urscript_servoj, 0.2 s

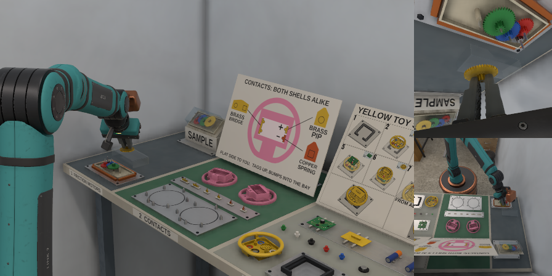R joints -49 9 103 0 29 0, 592 608 887, 42 48 -77, -76 65 -1, 8. Camera -145 -917 1513, 53 78 -34, 83 -56 1
servoj([-0.8543, 0.1530, 1.7927, -0.0072, 0.5006, 0.0003])
rq_move(237)

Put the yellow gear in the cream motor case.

servoj([-0.8665, 0.0998, 1.8846, 0.0010, 0.4701, 0.0013])
rq_move(255)
